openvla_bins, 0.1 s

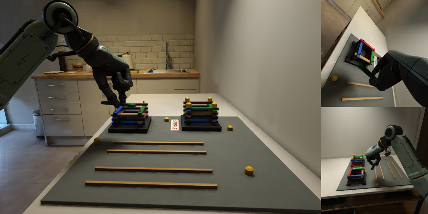R -124 -17 605, 31 94 11, 45 -25 86, 1, tips 19 42 148, 22 70 150, 8 55 76, -13 51 68. Base. Camera 284, -2 -96 -26

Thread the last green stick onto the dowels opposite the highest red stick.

130 124 143 129 110 124 0 128 128 128 128 128 128 128 128 128 128 128 128 128 128 128
